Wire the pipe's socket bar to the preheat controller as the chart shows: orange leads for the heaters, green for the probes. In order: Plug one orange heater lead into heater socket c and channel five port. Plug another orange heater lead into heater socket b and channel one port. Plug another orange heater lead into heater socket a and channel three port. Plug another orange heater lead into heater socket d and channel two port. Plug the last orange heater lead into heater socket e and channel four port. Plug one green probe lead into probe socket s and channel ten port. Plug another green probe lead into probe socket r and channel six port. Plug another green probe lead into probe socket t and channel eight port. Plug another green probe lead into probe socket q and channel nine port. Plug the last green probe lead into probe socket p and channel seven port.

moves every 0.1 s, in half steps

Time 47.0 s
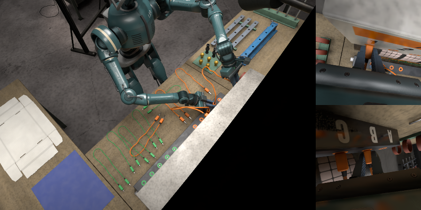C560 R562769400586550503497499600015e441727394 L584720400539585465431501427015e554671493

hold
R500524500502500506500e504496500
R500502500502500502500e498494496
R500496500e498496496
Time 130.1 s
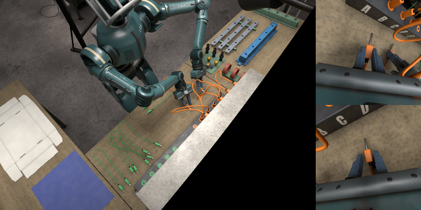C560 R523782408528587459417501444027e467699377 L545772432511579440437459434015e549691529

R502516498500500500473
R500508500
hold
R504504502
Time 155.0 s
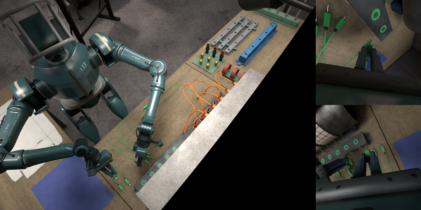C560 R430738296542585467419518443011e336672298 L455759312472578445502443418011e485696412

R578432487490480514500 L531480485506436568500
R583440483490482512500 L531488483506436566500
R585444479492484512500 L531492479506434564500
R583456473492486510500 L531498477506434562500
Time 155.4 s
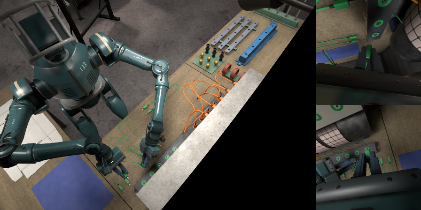C560 R447726293538586466426506433011e352666303 L461756308466565432563462432011e486701418

R579466471494488508500 L531504475504436560500
R567480470494492504500 L531514475500442554500
R553490472496496502500 L527522477499452544500
R537496477 L519524483497468528500
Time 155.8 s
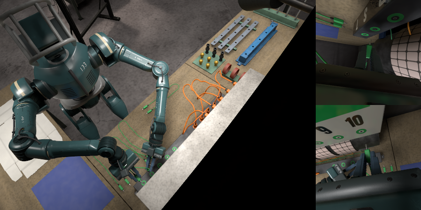C560 R461721288537586466431501428011e365667309 L467759303474553420593493465011e485705418

R523500485 L512524488498482514500
R510500492498500498500 L506516494500492506500
hold
hold
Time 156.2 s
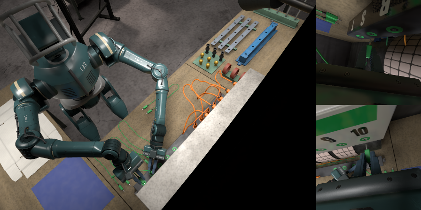C560 R464721286537586465431501428011e368669310 L469762302477551417596499473011e484708417

hold
hold
hold
hold
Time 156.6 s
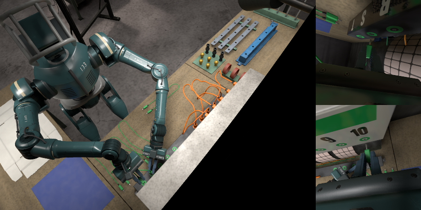C560 R464721286537586465431501428011e368669310 L469762302477551417596499473011e484708417

R504498496502500502500 L500506500496500500500
R510498492 L500512500494502500500
R512500490 L502516502
R512502488500500502500 L502514500
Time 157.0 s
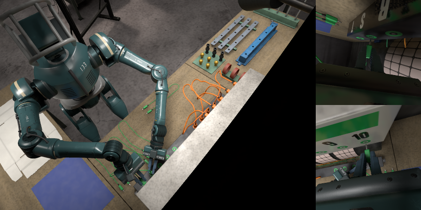C560 R466720284536587466431501428011e371669311 L469764302476549416596498472011e483712419

R514500486 L500518500
R517500483 L498526500
R523500477498500498500 L500536502502500500500
R531500469496500494500 L500550500508500500500
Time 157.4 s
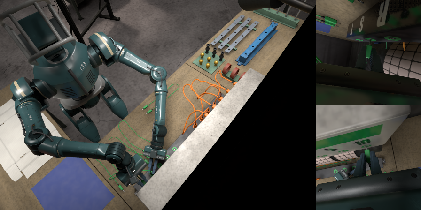C560 R468721282535588467431500428011e375671314 L469765302477547415596498472011e482716419

R527500471494500494500 L500562500510500498500
L500556500510500498500
L500556500
L500556500512500500500
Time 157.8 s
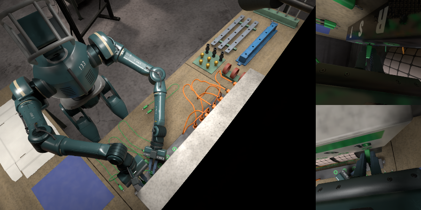C560 R468721282534588467431499428011e377672315 L469768302477547415596497473011e481718419

hold
R521500477 L500550500
R515500482 L500534498508502500500
R508500490496498494500 L500518498506502500500
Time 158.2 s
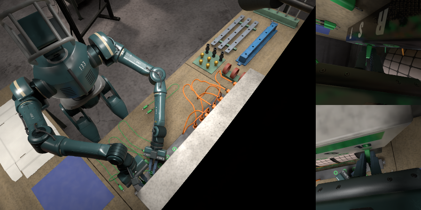C560 R469721282535587466431500428011e377672315 L469768302477548415596498473011e481717418

R504500494 L500508498504500500500
R504500496498500498500 L500502498502500500500
R502500498 L500498498
R500500498500500498500 L500496498500500500500
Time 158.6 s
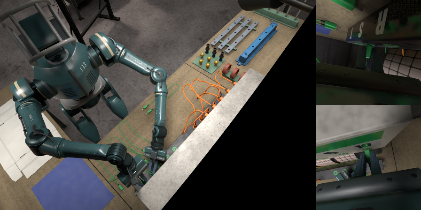C560 R469721281536587466431500428011e375671313 L469768302476549416596499472011e482716418

hold
hold
R508500490 L500500498
R517498483498500498500 L500502498
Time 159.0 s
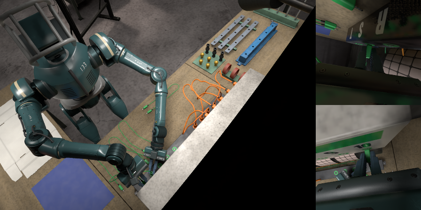C560 R469721281536587466431500427011e375671313 L469768302477550416596499472011e482716418

R523498477496500496500
R527500473
hold
R525500473
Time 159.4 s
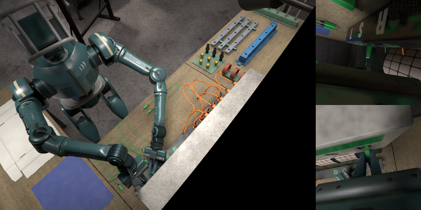C560 R469721281534588467431500427011e378673316 L469768302478549416596497473011e482716418

hold
hold
R510500486494500492500
R500500498496500494500
R498500502
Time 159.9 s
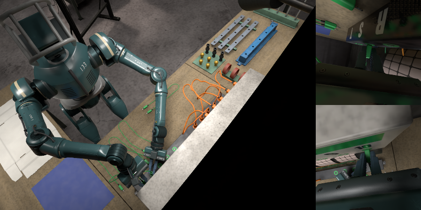C560 R469721281536587466431500427011e375672314 L469768302476549416596499472011e482716418

hold
hold
hold
R502500498 L502506498
R504500496500500500512 L500508498500500498512
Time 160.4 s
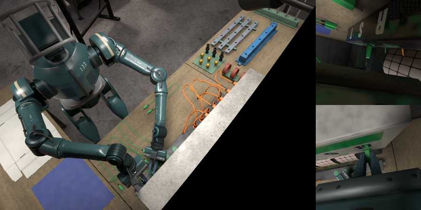C560 R469721281536587466431500427012e375671313 L469768302476549416596499472012e482716418

R504500494
hold
R500500500 L502502502
hold
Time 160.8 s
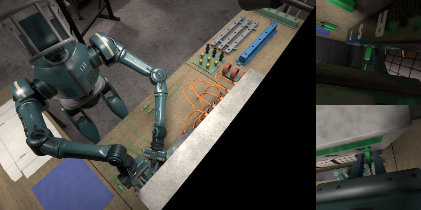C560 R469721280536587466431500427023e375672314 L469769301477550416596498472023e481716418

hold
hold
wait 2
Le496514506
Le492526510
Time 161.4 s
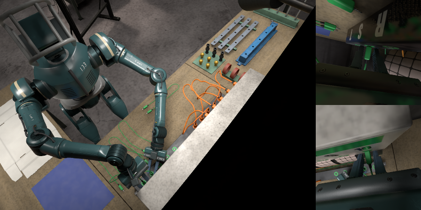C560 R469721281536587466431500427023e375672314 L469769302477550416596498472023e481717418

Le490530510
hold
L500500500
hold
hold
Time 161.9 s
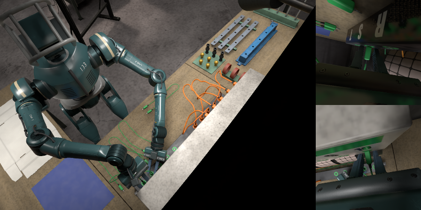C560 R469721281536587466431500428023e375672314 L469769302477550416596498472023e480721420

R490488510 L502492510
R477476523502500500500 L503482524502500496500
R461462543504500500500 L503472544506502486500e537444529
R446458558508500500500 L496468562515506476500e545414531
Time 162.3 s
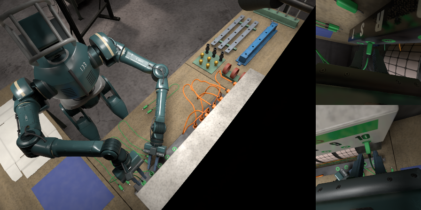C560 R464715287536587467431502428023e370668311 L469765308479554418595493471023e484715423

R432464570514502502500e433456478 L489468578523510465500e543398533
R423474580518502505500 L485468588527512455500e533410537
R419482587522502505500 L483468593532518447500
R415488593524502505500 L483472595536524443500
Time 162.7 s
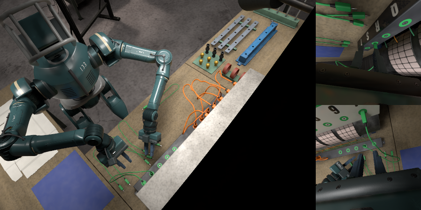C560 R448710303534591478430509429023e356660307 L466759326493573432586470458023e491697431

R413494595528502507500 L481474593540530441500
R413498597532504509500 L479478589542534443500
R413506599534504509500e442500488 L481480587542540447500e496432488
R415514597534504511500e448504488 L483484585542544453500e492436488
